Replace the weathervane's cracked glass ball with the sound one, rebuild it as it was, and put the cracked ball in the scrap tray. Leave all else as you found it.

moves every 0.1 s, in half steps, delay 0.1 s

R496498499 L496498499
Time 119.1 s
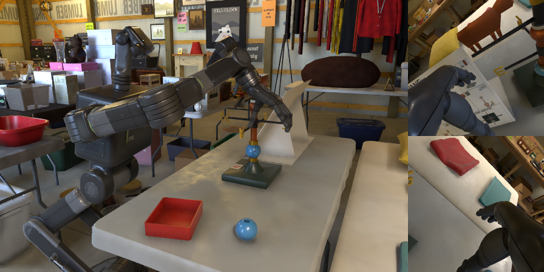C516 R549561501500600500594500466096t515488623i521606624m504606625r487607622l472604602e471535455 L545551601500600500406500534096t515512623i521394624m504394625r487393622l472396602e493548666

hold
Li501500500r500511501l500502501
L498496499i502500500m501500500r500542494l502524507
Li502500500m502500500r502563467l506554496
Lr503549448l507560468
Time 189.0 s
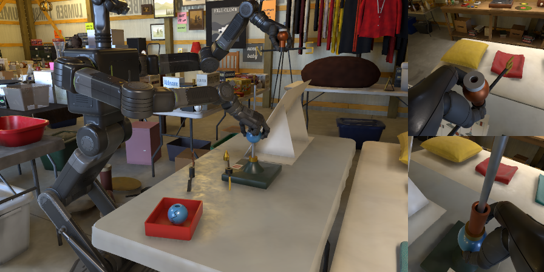C516 R545587551513589544596500472050t515514624i523579625m506579626r490542556l478542551e448541494 L577503592509585448401500483021t515471624i524437625m507435626r490457556l478458551e503517649

R496548499t503523496i500490499m499488497r499501500
R497530497
hold
R496500499
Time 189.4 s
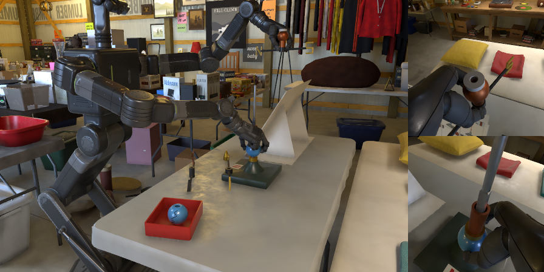C516 R545597551513589544596500472050t516514624i524579626m506579625r490543556l478542551e447545495 L577503592509585448401500483021t515471624i524437625m507435626r490457556l478458551e503517649

hold
Lt503479493m499511495
hold
R498498499t500512499i500495500m500494499
R498500499t499500500i500499500m500499500
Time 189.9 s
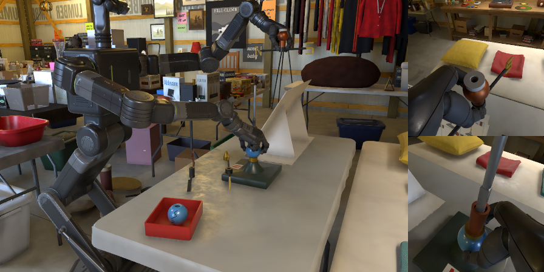C516 R545597551513589544596499472050t516514624i524579626m506579626r489543556l478542551e447545495 L577503592509585448401500483020t515472624i524437625m506436626r490457556l478458551e503517649

Rt500499500i500501500m500501500
Rt501499500i500502500m500502500
R495490496t501499500i500503500m500502500
R493480489t500498500i500503500m500503500
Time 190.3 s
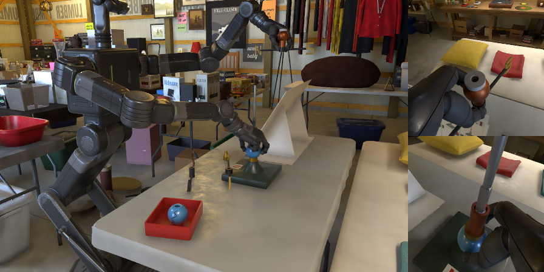C516 R545597551513589544596499472055t515512625i524581626m506581626r489543556l478542551e447545495 L577503592509585448401500483020t515472624i524437625m506436626r490457556l478458551e503517649

R490462480t500498500
R485444471500498500500r500499502l500499501
R476446466500496500500r500500504l501498505
R464468464500492500500r500499504l500499503
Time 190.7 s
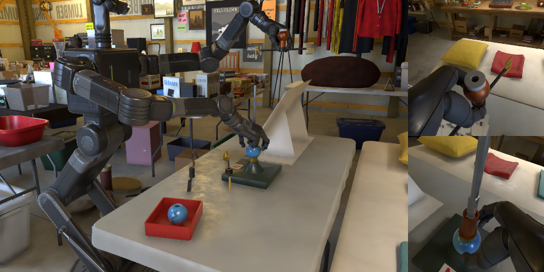C516 R543589547513589544596499473059t516510625i524584626m506584626r490542557l478541552e445540489 L577503592509585448401500483020t515472624i524437625m506436626r490457556l478458551e503517649

R447502464499488502500l501499505
R431530462499482502500r501497504l501499504
R422550463497480501500t499500500
R422558468497480501500r500499504l500499502
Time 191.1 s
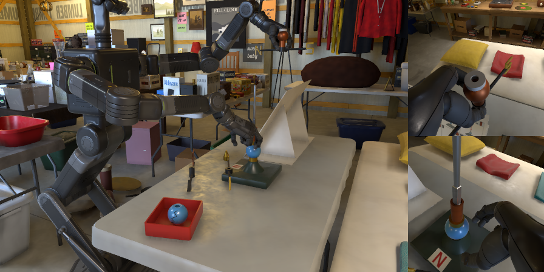C516 R532591539508589544598500482059t516510625i524584626m506584626r490540563l479539558e435542479 L577503592509585448401500483020t515472624i524437625m506436626r490457556l478458551e503517649

R439560487499484502500
R459566507500490500500l500500501
R480562520500494500500
R492546523
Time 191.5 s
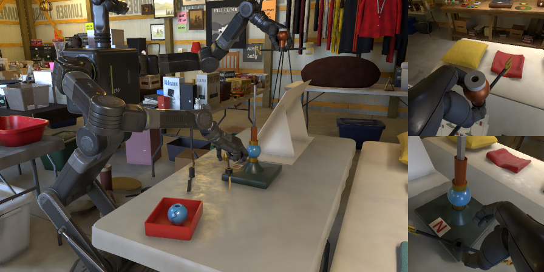C516 R521604537504590544600500492059t515510625i524584626m506584626r490540565l478539559e429548477 L577503592509585448401500483020t515472624i524437625m506436626r490457556l478458551e503517649

R499524515
R497510508
R497502501
hold
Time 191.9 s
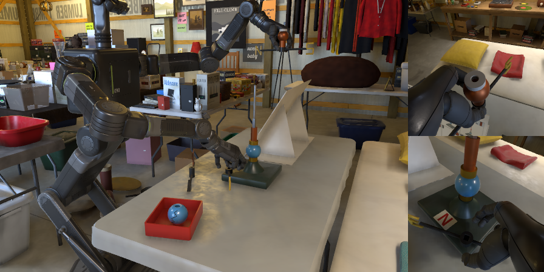C516 R521609540503590544600500492059t515510625i524584626m506584626r490540566l478539559e430550478 L577503592509585448401500483020t515472624i524437625m506436626r490457556l478458551e503517649

hold
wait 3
R499496502
hold
hold
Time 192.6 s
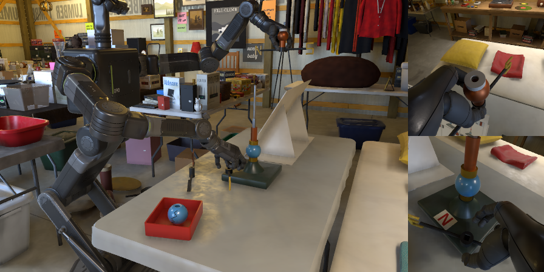C516 R521609540503590544600500492059t515510625i524584626m506584626r490540566l478539559e430550478 L577503592509585448401500483020t515472624i524437625m506436626r490457556l478458551e503517649

R498498499
hold
R497500501t500503500i500498500m500497500
R498506506500498500500t500508500i500492500m500491500
R499514510500496500500t500512500i500488500m500488500
R498520512t500511500i500488500m500487500
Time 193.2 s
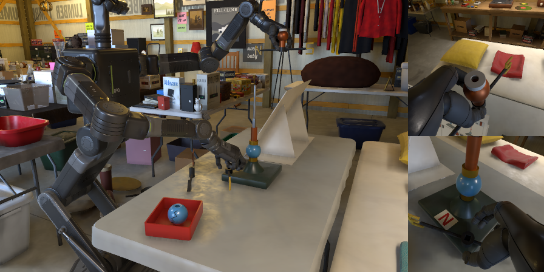C516 R521611541503590544600500494044t515517625i524576626m506576626r490540566l478539559e431551479 L577503592509585448401500483020t515472624i524437625m506436626r490457556l478458551e503517649

R498518512500496500500t500510500i500487500m500487500
R497510508t500510500i500487500m500487500
Rt500511500i500493500m500494500
Rt500501499m500498499
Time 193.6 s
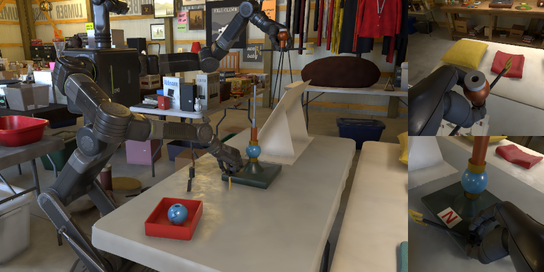C516 R522613543502590544600500495022t515526625i524563626m506563626r490540566l478539559e431552480 L577503592509585448401500483020t515472624i524437625m506436626r490457556l478458551e503517649

Rt501509497i499495498m500495497r500500499l501500499
Rt502517495i498490497m500491496r500500497l501500497
Rt502523493i498489496m499489496
R496490501t502522493m499490496r500500497l501500497
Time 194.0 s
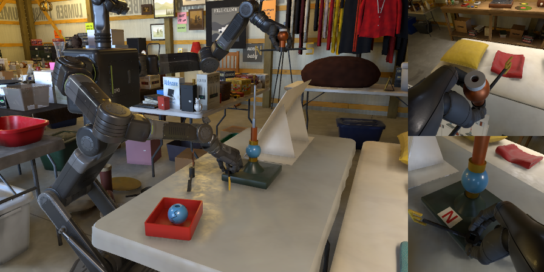C516 R521614543502590544600500495021t515527624i524562626m506562625r490540563l479539557e431552481 L577503592509585448401500483020t515472624i524437625m506436626r490457556l478458551e503517649

R497476501t502523493i498488496m499489496r500500497
R500448500t502519495i498489497m500491497l500500498
R500422500501502498500t502516496i498491498m500492498r500500497l500500498
R500402500501508498500t502517495i498491497m500492497l500501498
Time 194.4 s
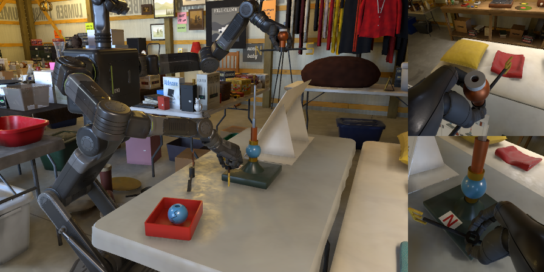C516 R521605543502590544600500495020t515527624i524562626m506562626r490540560l479539554e431548479 L577503592509585448401500483020t515472624i524437625m506436626r490457556l478458551e503517649

R501390503500512500500t502520494i498489496m500491496r500501497l500501498
R503382503500516500500t502522493i498488496m500490495l500501498
R503384503500516500500t502523493
R505384504500516500500r500501499l500501499
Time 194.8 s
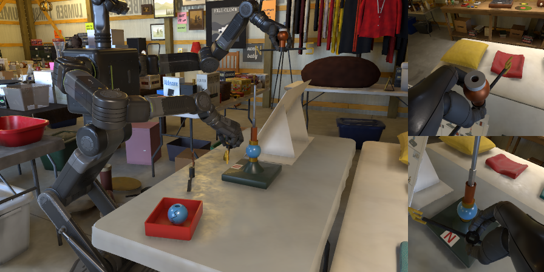C516 R523582543507590543599499484020t515527624i524562626m506562625r490540557l478541552e433539476 L577503592509585448401500483020t515472624i524437625m506436626r490457556l478458551e503517649

R505386504500516500500l500501499
R505386504500516500500
R507386505500516500500r499502499
R514388507500518500500
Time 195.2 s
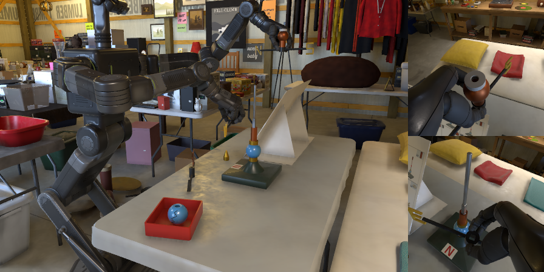C516 R524559544512590542596499473020t515527624i524562626m506562625r490542556l478541551e436527477 L577503592509585448401500483020t515472624i524437625m506436626r490457556l478458551e503517649

R522390510500518500500
R533392514500516500500
R544400518500516500500
R555410520500516500500
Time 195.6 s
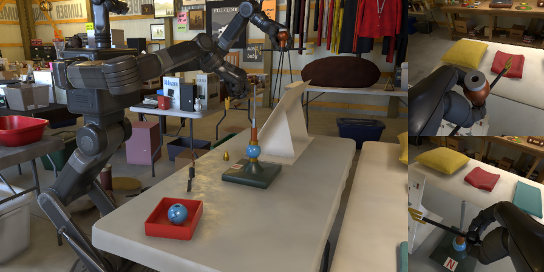C516 R532538547517590540592500461020t515527624i524562626m506562625r490543556l478542551e443515485 L577503592509585448401500483020t515472624i524437625m506436626r490457556l478458551e503517649

R556420520500514500500
R551436518500512500500
R539458516500510500500
R524482509
